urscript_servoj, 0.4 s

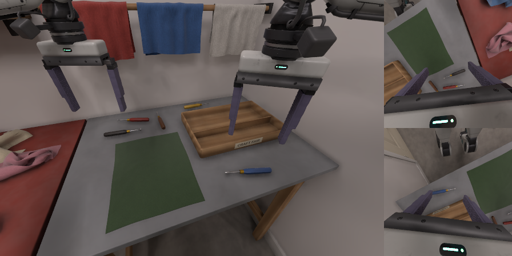R joints 125 34 -100 95 -60 97 -103, 431 -148 193, 0 0 -100, 28 96 0, 100. L joints 122 33 -109 64 -66 101 -151, 547 271 198, 0 0 -100, 0 100 0, 128. Torso joints 209. Base. Camera 157 0 412, 80 0 -60, 0 -100 0
servoj([2.1784, 0.5953, -1.7431, 1.6666, -1.0550, 1.7000, -1.7944]) # right
rq_move(56) # right
servoj([2.1284, 0.5828, -1.8981, 1.1221, -1.1543, 1.7664, -2.6371]) # left
rq_move(0) # left
set_torso([0.209])
set_base([0.000, 0.000, 0.0000])

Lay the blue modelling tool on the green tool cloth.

servoj([2.1946, 0.6226, -1.8145, 1.6681, -1.0597, 1.6580, -1.5780]) # right
rq_move(84) # right
servoj([2.1292, 0.5820, -1.8979, 1.1205, -1.1539, 1.7677, -2.6376]) # left
